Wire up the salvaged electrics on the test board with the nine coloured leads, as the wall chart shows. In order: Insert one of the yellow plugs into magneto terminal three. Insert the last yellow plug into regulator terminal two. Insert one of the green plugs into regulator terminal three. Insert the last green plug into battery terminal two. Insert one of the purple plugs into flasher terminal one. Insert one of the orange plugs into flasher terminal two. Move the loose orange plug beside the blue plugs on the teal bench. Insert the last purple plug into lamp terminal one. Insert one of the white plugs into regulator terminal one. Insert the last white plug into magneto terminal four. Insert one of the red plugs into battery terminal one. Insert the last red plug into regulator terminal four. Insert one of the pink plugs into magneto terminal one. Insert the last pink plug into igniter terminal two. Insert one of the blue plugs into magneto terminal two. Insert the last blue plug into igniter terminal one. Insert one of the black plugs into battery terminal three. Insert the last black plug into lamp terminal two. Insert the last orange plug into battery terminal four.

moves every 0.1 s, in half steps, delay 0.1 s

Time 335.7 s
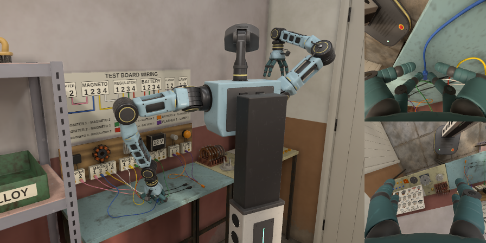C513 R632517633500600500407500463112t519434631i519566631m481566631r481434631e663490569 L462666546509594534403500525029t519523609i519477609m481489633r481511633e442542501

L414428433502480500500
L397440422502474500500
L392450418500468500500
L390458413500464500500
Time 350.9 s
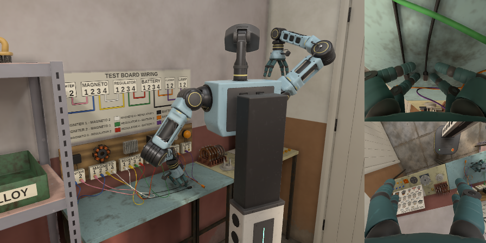C513 R632517633500600500407500463112t519434631i519566631m481566631r481434631e663490569 L494671595529594520442500581029t519523609i519477609m481485631r481514631e466593513

Lm500507499r500494500
Lm500510498r500491499
Lm500514496r500487497
Lm500515495r500485495
Lm500518493r500483493
Lm500518492r500483492
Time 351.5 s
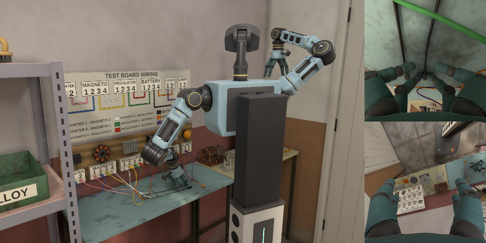C513 R632517633500600500407500463112t519434631i519566631m481566631r481434631e663490569 L494670595529594520442500581029t519523609i519477609m481489633r481511633e466593513

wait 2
L500488500
L500470500
L500440500
L500412498
L502386498500492500500e476474481
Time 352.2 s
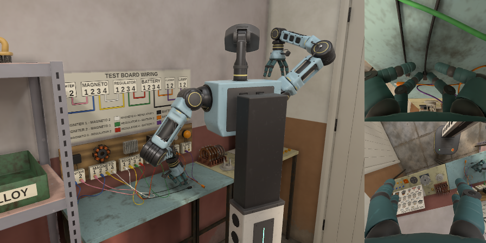C513 R632517633500600500407500463112t519434631i519566631m481566631r481434631e663490569 L494665596529594520442500581029t519523609i519477609m481489633r481511633e464591512

L503374494500484500500
L505378493500464498500
L507392493500446498500
L502414500498430498500
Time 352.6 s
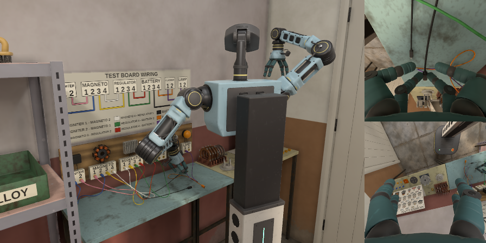C513 R632517633500600500407500463112t519434631i519566631m481566631r481434631e663490569 L494646595526594524433500574029t519523609i519477609m481489633r481511633e461587508

L495434511498424500500
L487456525500420500500
L480474534500420500500
L477488539500420500500
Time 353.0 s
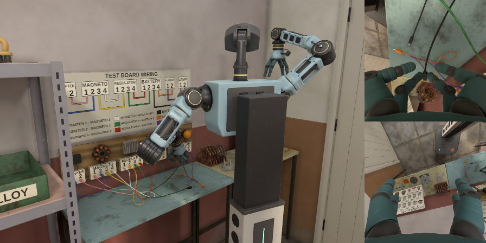C513 R632517633500600500407500463112t519434631i519566631m481566631r481434631e663490569 L493636597515594532409500542029t519523609i519477609m481489633r481511633e466590507

L476496543500420500500
L476502543500420500500e547542542
L476504545500420500500e521528553
L474508547500420502500e494512562
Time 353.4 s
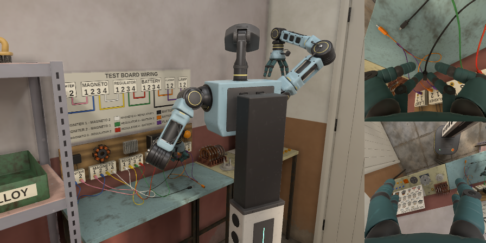C513 R632517633500600500407500463112t519434631i519566631m481566631r481434631e663490569 L489635604500594535400501499029t519523609i519477609m481489633r481511633e473597513

L468510548500420502500e469496573
L459516551502422502500e456486577
L451522552502426500500e458482577
L443528549502440500500e472486563
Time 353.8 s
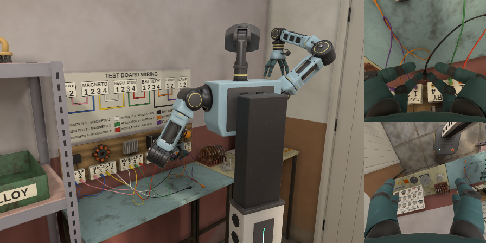C513 R632517633500600500407500463112t519434631i519566631m481566631r481434631e663490569 L483637612485594531410500457029t519523609i519477609m481489633r481511633e468596525

L440530543500458500500
L448526530500476500500
L459520519
L475512509
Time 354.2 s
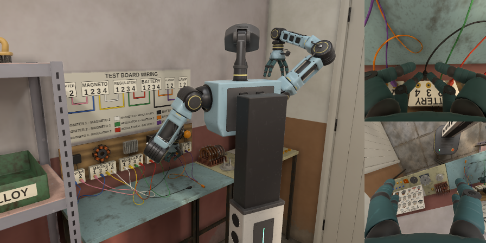C513 R632517633500600500407500463112t519434631i519566631m481566631r481434631e663490569 L475642619478594527422499438029t519523609i519477609m481489633r481511633e467595531

L485506504
hold
hold
hold
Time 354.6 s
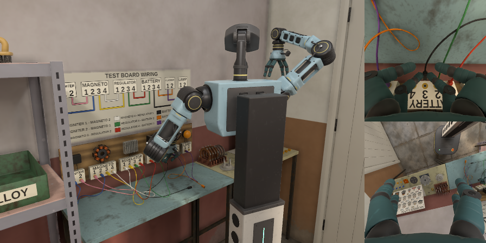C513 R632517633500600500407500463112t519434631i519566631m481566631r481434631e663490569 L472643620478594526423500437029t519523609i519477609m481489633r481511633e466595531

hold
L498498500
L496496501500498498500
L493494507500496498500
L491492511
L490492513500494498500
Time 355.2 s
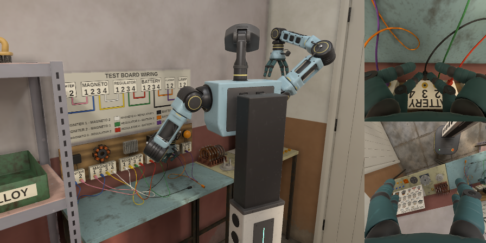C513 R632517633500600500407500463112t519434631i519566631m481566631r481434631e663490569 L471643621478594526423500436029t519523609i519477609m481489633r481511633e466595532

L488492513
L488494513
L488496513500498500500
L488500513
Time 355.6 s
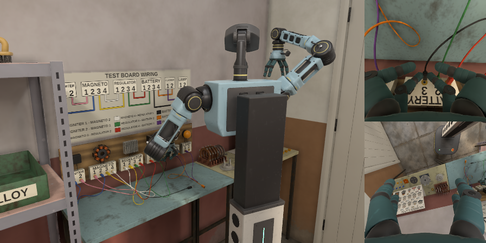C513 R632517633500600500407500463112t519434631i519566631m481566631r481434631e663490569 L469642624478594526425501434029t519523609i519477609m481489633r481511633e466595535

L488500513
L488502513
L488502513
L488502513
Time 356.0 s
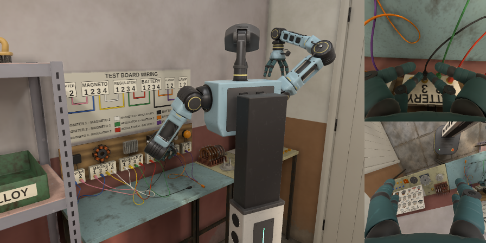C513 R632517633500600500407500463112t519434631i519566631m481566631r481434631e663490569 L468642626478594525425500434029t519523609i519477609m481489633r481511633e467595537

L486502512
L486502512
L486502512
L489502511
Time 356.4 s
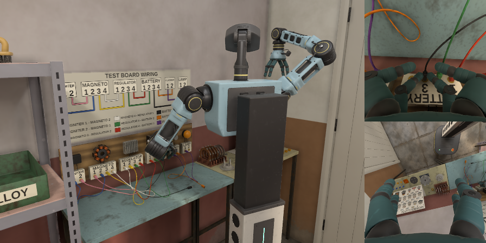C513 R632517633500600500407500463112t519434631i519566631m481566631r481434631e663490569 L467642627478594525425500434029t519523609i519477609m481489633r481511633e467594538

L491502507
L493502505
L496502503
L496502501
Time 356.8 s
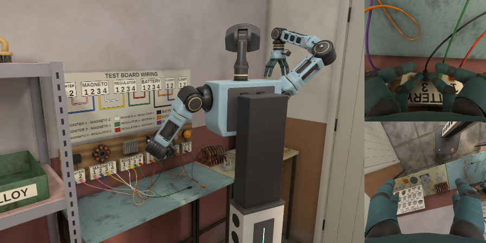C513 R633517633500600500407500463112t519434631i519566631m481566631r481434631e663490569 L466643628478594525425500434029t519523609i519477609m481489633r481511633e467594539

L496502499
hold
hold
L498500500
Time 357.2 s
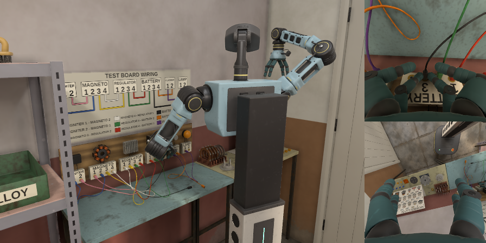C513 R632517633500600500407500463112t519434631i519566631m481566631r481434631e663490569 L466643628478594525425500434029t519523609i519477609m481489633r481511633e467594538

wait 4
Lm500493500r500507500
Lm500490500r500510500
Lm500491499r500509499
Lm500492499r500508499
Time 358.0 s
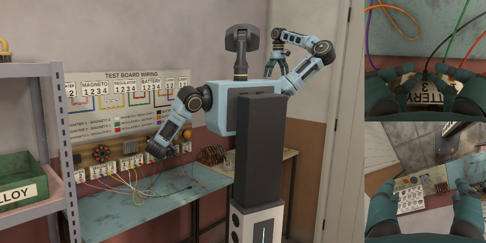C513 R632517633500600500407500463112t519434631i519566631m481566631r481434631e663490569 L466643628478594526425500434029t519523609i519477609m481485633r481515633e467594538

Lm500499499r500503499
Lm500502500r500502500
L499500496r500500501
Lr500498502
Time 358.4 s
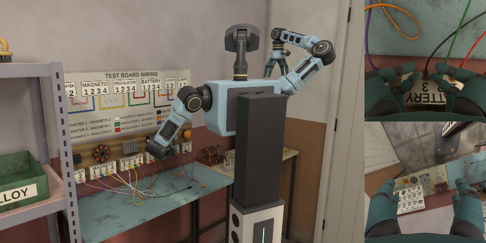C513 R632517633500600500407500463112t519434631i519566631m481566631r481434631e663490569 L466643628478594526425500434029t519523609i519477609m481481632r481519631e467594538

Lr500496502
Lr500496502
hold
Lr500501499
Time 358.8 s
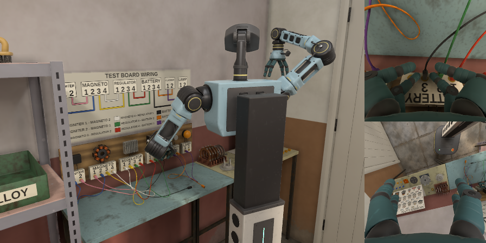C513 R632517633500600500407500463112t519434631i519566631m481566631r481434631e663490569 L466643628478594525425500434029t519523609i519477609m481482632r481516634e467594538

Lm500500499r500502498
Lr500503498
L503494494r500502498
L507484489
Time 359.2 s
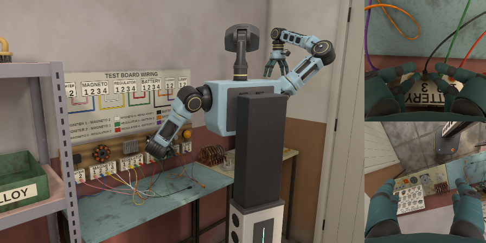C513 R632517633500600500407500463112t519434631i519566631m481566631r481434631e663490569 L466643628478594525425500434029t519523609i519477609m481482631r481517632e467594538

L519468474500502500500
L534454454500504500500
L547454433500518500500
L557466415500536500500
